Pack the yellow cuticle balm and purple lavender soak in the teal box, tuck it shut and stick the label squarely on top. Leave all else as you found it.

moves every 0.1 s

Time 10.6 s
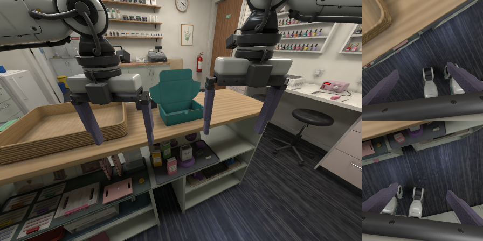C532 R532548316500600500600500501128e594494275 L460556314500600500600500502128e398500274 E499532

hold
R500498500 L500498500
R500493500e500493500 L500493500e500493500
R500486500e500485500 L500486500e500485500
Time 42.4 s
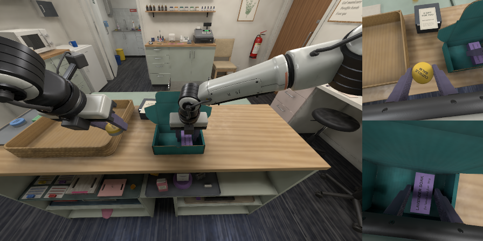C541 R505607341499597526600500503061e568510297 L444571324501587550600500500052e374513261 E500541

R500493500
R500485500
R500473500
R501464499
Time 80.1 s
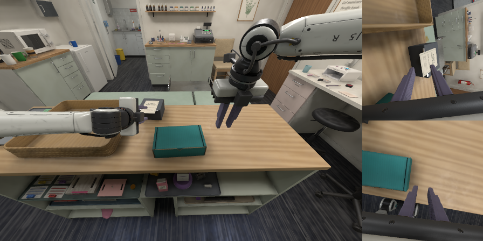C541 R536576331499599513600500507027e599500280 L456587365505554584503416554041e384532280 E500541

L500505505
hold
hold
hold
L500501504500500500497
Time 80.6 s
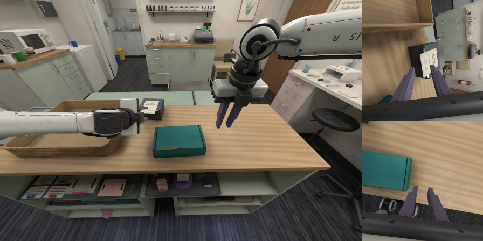C541 R536576331499599513600500507027e599500280 L455588366505554584503416554041e385533281 E500541

L500502509500500500494
L501504513
L501505516500500500490
L501505516
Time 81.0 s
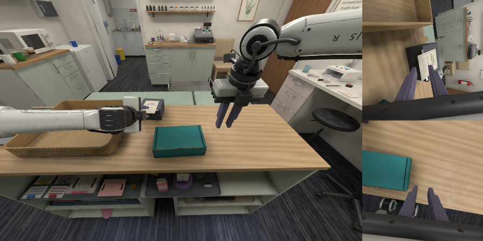C541 R536576331499599513600500507027e599500280 L456590371505554584503416554031e387534283 E500541

L500504515500500501489
L500500510
L500497504500500500492
L500496502
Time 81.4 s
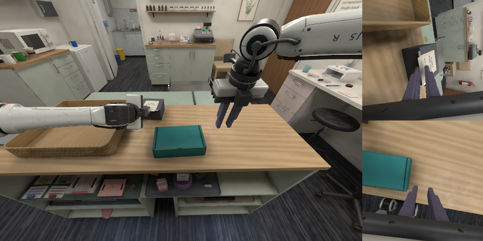C541 R536576331499599513600500507027e599500280 L456590375505555584504416555012e389534284 E500541

L500496501
hold
hold
L500500500500500500488
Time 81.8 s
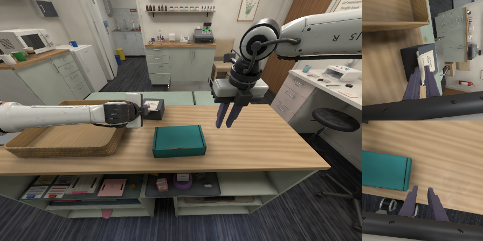C541 R536576331499599513600500507027e599500280 L456589376505555584504416555012e389533284 E500541

hold
hold
hold
L500495500
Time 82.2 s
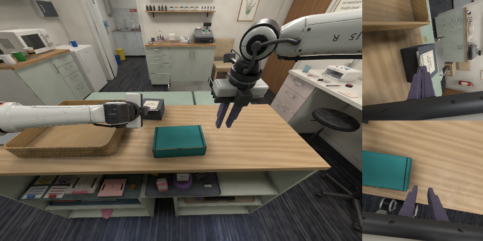C541 R536576331499599513600500507027e599500280 L456589376505555584503416555000e389533284 E500541

L500489500499500500500
L500480500497500500500
L499474499496501500500
L499468497494504501500e497475493
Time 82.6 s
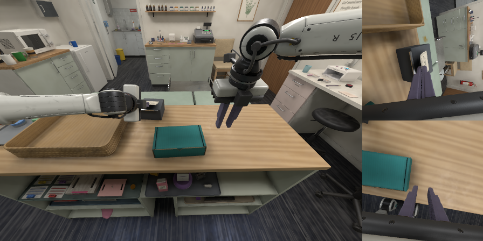C541 R536576331499599513600500507027e599500280 L456581376505558582504418558000e388529283 E500541

L500466493492508502500
L503467489491511502500
L506472485491514501500
L513481482494517501500
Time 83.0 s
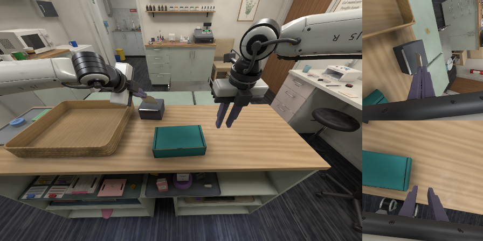C541 R536576331499599513600500507027e599500280 L457567371516568572516426566000e385519278 E500541

L519490479497518501500
L523496477498518501500
L525499476499518500500
L525501476499518500500
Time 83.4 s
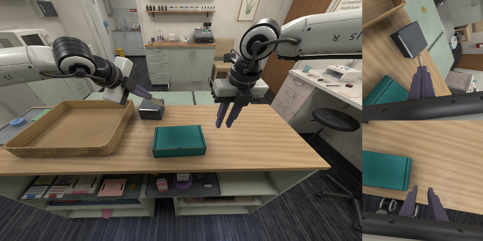C541 R536576331499599513600500507027e599500280 L467564361534570563534429561000e382519275 E500541

L524501475499519501500
L525500475499519500500e499500499
L525500475499518500500
L523501477500518499500
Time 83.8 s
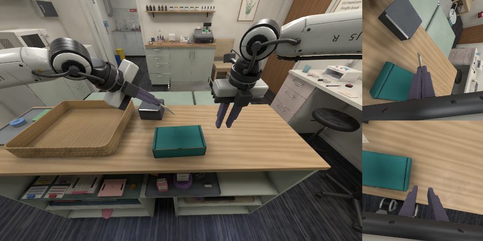C541 R536576331499599513600500507027e599500280 L478564350550571550551430550000e382520275 E500541

L520503479500518498500
L517506483501518497500
L514507486502517495500
L511508488502516493500
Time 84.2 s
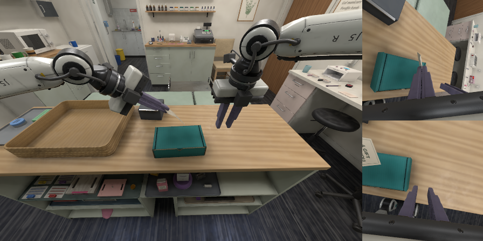C541 R536576331499599513600500507027e599500280 L486566342564568536559426534000e381525275 E500541

L509509490502516492500
L508510492503516491500
L507510493504516490500
L506511492503516491500
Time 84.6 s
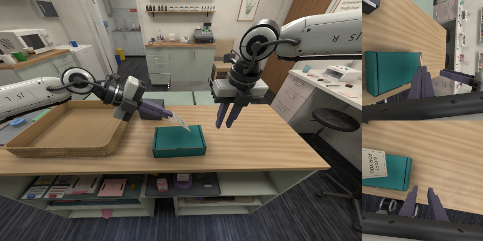C541 R536576331499599513600500507027e599500280 L489571338580557521554418516000e379536275 E500541

L506510492503515492500
L505507494503511493500
L503505496502507495500
L501502498501504497500
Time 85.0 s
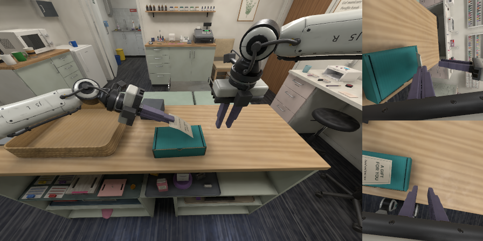C541 R536576331499599513600500507027e599500280 L491574335588547508547412504000e380545276 E500541

hold
hold
hold
R494501501 L501504499
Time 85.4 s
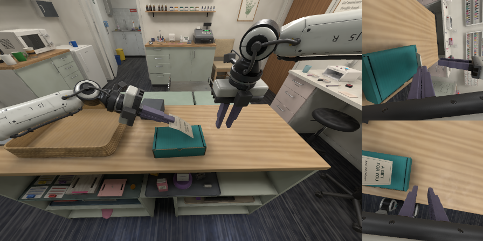C541 R536576331499599513600500507027e599500280 L491574335588546507546411504000e380546276 E500541

R488501503 L501508499500500501500
R480502506 L500513500
R475503507 L499516500e500505499
R472503508 L497517500500500499500e499505498
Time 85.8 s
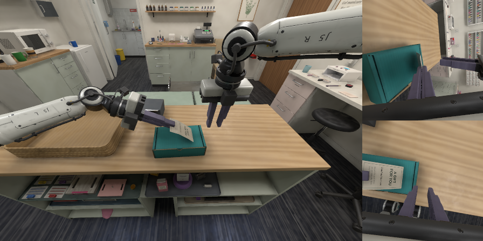C541 R527577334499599513600500507027e592499284 L491580335588547507547412503000e381548276 E500541

R471503508 L494517499
R472504507e475499510 L492516500
R472506506 L492515500
R472510503 L494516499
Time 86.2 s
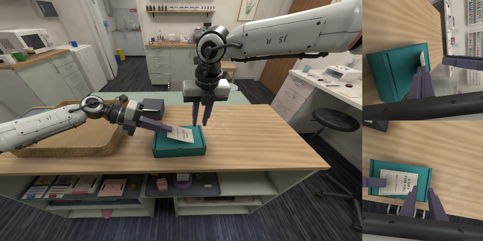C541 R516579336499599513600500507027e580500290 L489586335588546507546411503000e380551274 E500541

R472514500 L495517500
R472515498501500501500 L496514500
R473516498 L497511500
R481519499 L499506500
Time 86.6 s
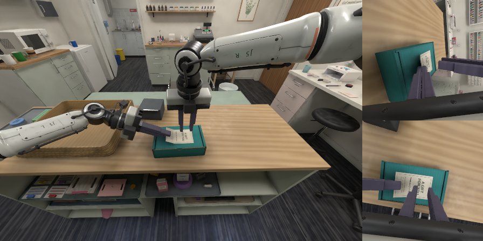C541 R503585336499599514600500507027e570503294 L487593335588546507546411503000e379553273 E500541

R489521500
R496520500e494505503
R499518500
R500513499
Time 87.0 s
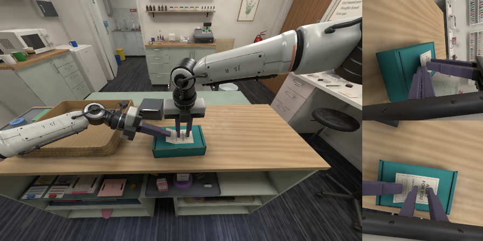C541 R500595336499599514600500507027e566506296 L487593335588546507546411504000e379554273 E500541

R501509500
hold
hold
L500499500499500499510
L501498500499500499509
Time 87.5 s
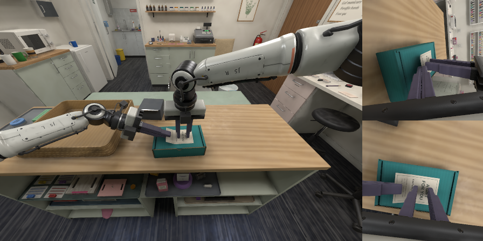C541 R500595336498599514600501507027e567506296 L487593335588546507546411503000e379554273 E500541

L501497500
R500504500 L501496500499500500509
L500498500
hold
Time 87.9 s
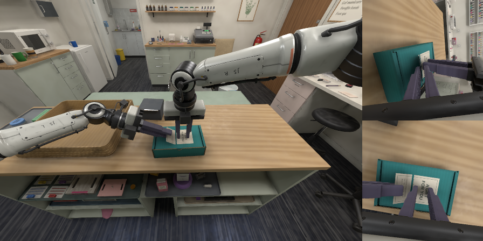C541 R500596336499599514600500507027e566506296 L487592335588546507546411504010e379553273 E500541

L496499500
L492499500
L490500500
L488501500
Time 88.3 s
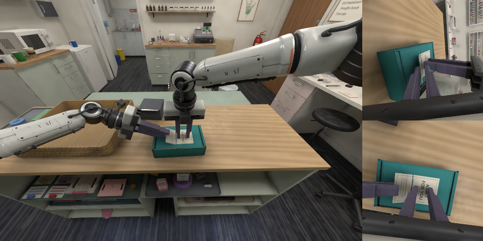C541 R500596336499599514600500507027e566506296 L485592335588546507546411504012e378553272 E500541

L487501499
R500502500 L487499499
R500494500 L484495499
R499485500500499499500 L479490499
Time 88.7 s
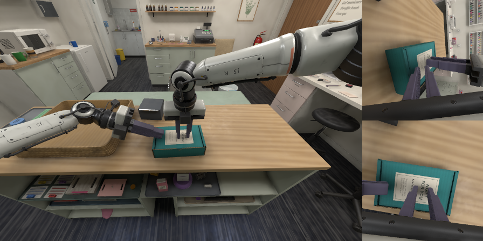C541 R500595336499599514600500507027e566506296 L478591334588546507546411504012e376552268 E500541

R492481500 L474485498
R484485499 L472482496e489488486
R480494499 L473481493
R480502499 L476479489500501500500
